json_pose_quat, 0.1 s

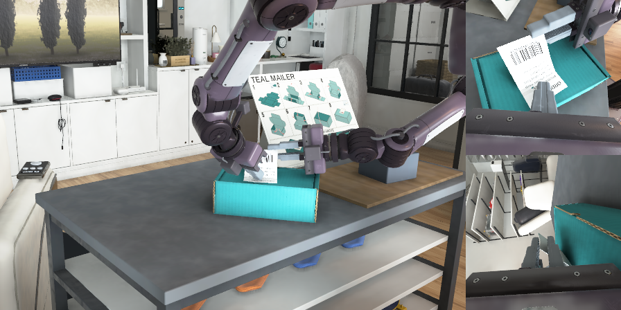R 484 210 129, 75 64 -14, -11 -10 -99, 13. L 452 288 96, 13 -74 -66, -98 -17 0, 0. Base. Camera -392 1072 462, 74 -62 -27, -64 -77 2
{"right": {"position": [0.484, 0.210, 0.129], "rotation": [0.594, -0.687, 0.316, -0.276], "gripper": 0.013}, "left": {"position": [0.452, 0.288, 0.096], "rotation": [0.265, 0.699, -0.586, 0.313], "gripper": 0.000}, "base": [0.000, 0.000, 0.000]}

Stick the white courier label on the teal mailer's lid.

{"right": {"position": [0.458, 0.188, 0.131]}, "left": {"position": [0.452, 0.288, 0.091], "rotation": [0.264, 0.700, -0.586, 0.311]}}
